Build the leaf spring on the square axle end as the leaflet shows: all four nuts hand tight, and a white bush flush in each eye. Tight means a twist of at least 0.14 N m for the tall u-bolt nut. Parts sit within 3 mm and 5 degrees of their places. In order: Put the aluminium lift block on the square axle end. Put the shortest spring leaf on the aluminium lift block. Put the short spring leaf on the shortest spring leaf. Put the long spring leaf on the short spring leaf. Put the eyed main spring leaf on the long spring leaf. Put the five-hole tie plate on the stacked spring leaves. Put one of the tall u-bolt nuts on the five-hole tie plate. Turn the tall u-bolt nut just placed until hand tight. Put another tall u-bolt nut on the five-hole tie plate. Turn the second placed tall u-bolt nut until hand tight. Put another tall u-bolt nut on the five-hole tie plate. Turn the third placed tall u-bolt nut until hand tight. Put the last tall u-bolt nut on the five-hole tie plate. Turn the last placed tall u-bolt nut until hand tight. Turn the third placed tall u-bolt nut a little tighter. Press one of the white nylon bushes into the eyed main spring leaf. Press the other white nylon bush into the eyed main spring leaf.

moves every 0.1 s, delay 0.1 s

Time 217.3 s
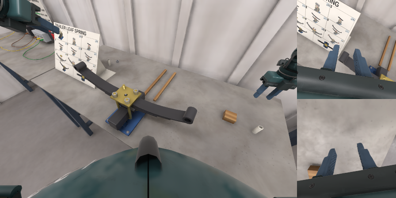C548 R638604346499600500599501483046e626544272 L416534363514565574598500482032e371535268 E500548

R509502501501500499500
hold
hold
hold
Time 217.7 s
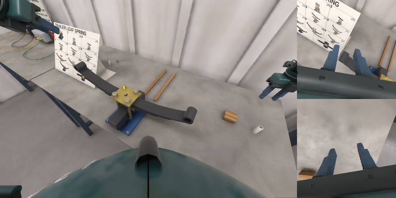C548 R644605346500600501599500484046e625545272 L416534363514565574598500482032e371535268 E500548

B501502502
B504506509
R499499500 B508512518
B511519527
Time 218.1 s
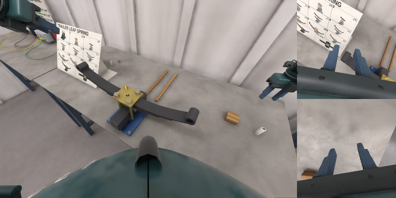C548 R644605346500600501599501484046e626545271 L416534363514565575598500482032e372535269 E500548

B515525535
B517529541
B519533546
B520535549
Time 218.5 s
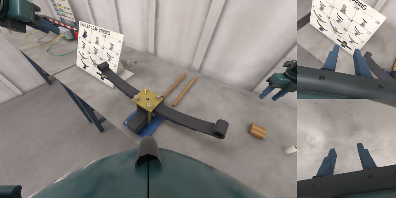C548 R644605346500600501599500484046e628545269 L416534363514565574598500482032e373535269 E500548

B521536551
B521536550
B520533547
B518530543
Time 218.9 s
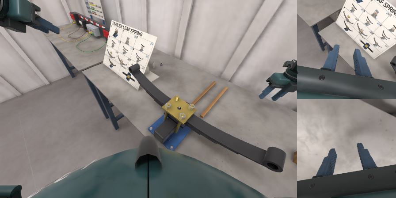C548 R644605346500600501599500484046e628545268 L416534363514565574598500482032e374535269 E500548

B515526537
B512521529
B508514521
B505508512
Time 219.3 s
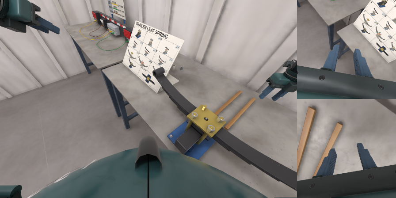C548 R644605346500600501599500484046e627545270 L416534363514565574598500482032e373535268 E500548

B504503507
B511504514
B523509530
B536516546
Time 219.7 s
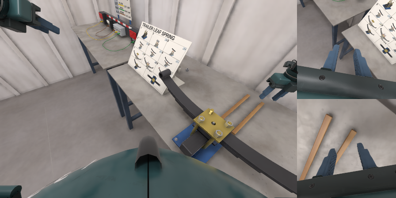C548 R644605346500600501599501483046e626545270 L416533363514565575598500482032e371535269 E500548

B545520558
B550523566
B551524568
B550523565
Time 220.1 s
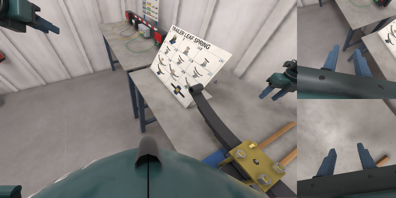C548 R644605346500600501599501484046e627545266 L416534363514565574598500482032e373535268 E500548

B545520559
B536516548
B525511533
B512505517
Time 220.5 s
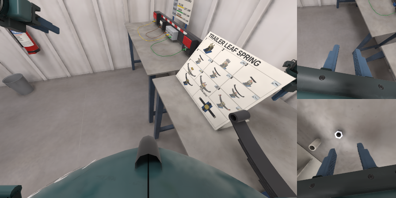C548 R644605346500600500599500484046e627545269 L416534363514565574598500482032e373535268 E500548

hold
hold
hold
hold
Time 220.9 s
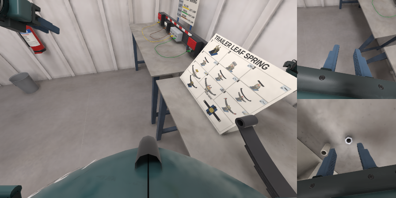C548 R644605346500600501599500483046e625545273 L416534363514565575598500482032e371535268 E500548

hold
hold
R502506499
R503513500499501500500
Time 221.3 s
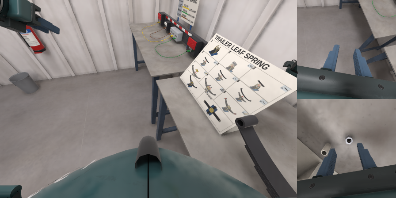C548 R644605346500600501599500484046e625545272 L416534363514565575598500482032e371535268 E500548

R504521500499502500500
R503525499
R502524499500501500500
R501519500
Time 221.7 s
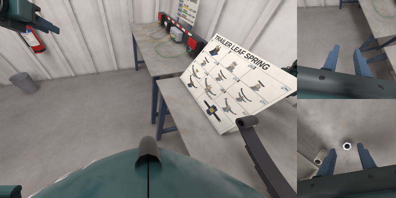C548 R645614346500600500598500482046e624548274 L416534363514565574598500482032e371535268 E500548

R500513501
R500508500
R501504500
hold
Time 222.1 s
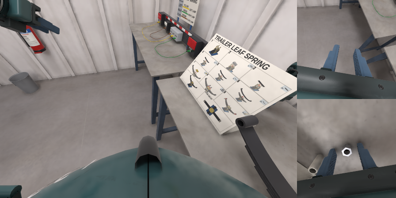C548 R645619346500600500598500481046e623550275 L416534363514565574598500482032e371535268 E500548

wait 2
R500500500500500500460
R500500500500500500460
R500500500500500500460
R500500500500500500463
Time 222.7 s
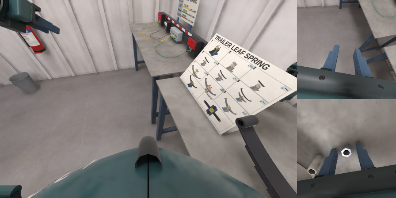C548 R645620346500600500598500481037e623550275 L416534363514565574598500482032e371535268 E500548

hold
hold
hold
hold
R500498500
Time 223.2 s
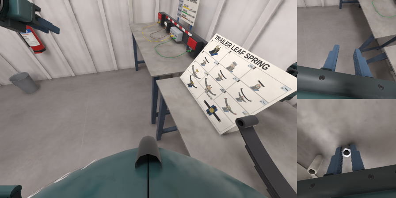C548 R645620346500600500598500481018e623550275 L416534363514565574598500482032e371535268 E500548

R500493500
R500487500
R499480500
R499479500
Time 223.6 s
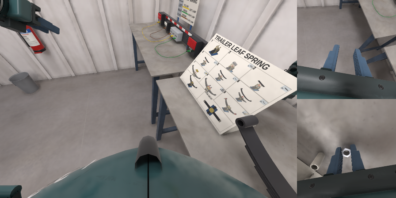C548 R645616346500600500598500481018e624549274 L416534363514565574598500482032e371535268 E500548

R500484500
R500491500
R500496500
hold
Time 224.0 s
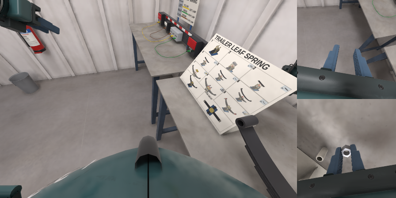C548 R645610346500600500598500481018e624547273 L416534363514565574598500482032e371535268 E500548

hold
hold
B498500497
B492502489
B484505478
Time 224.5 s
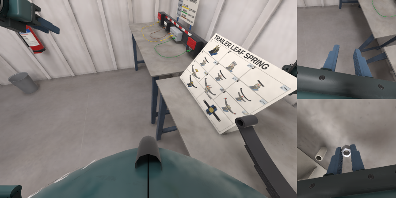C548 R645610346500600500598500481018e624546274 L416534363514565574598500482032e371535268 E500548

B475507466
B468510455
B461512445
B456514437
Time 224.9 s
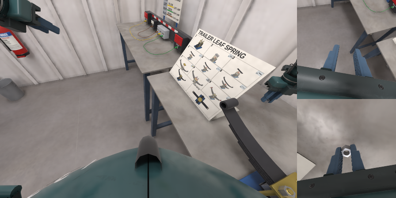C548 R645610346500600500598500481018e624547278 L416534363514565574598500482032e371535267 E500548

B452516430
B449518426
B446519423
B446519422
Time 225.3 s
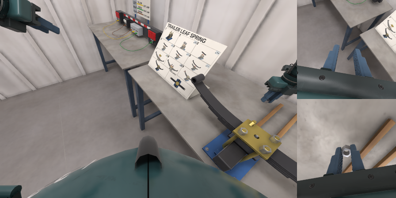C548 R645610346500600500598500481018e624547280 L416534363514565574598500482032e371535267 E500548

B447519423
B448518425
B451516429
R500500500499500500500 B456515436
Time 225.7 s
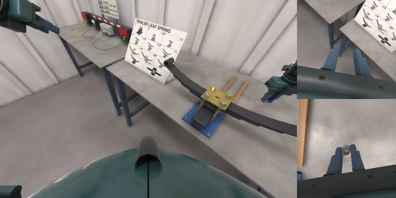C548 R645610346500600500598500481018e624547279 L416534363514565574598500482032e371535267 E500548

B461513444
R499500501 B467511452
B474508462
B481505473
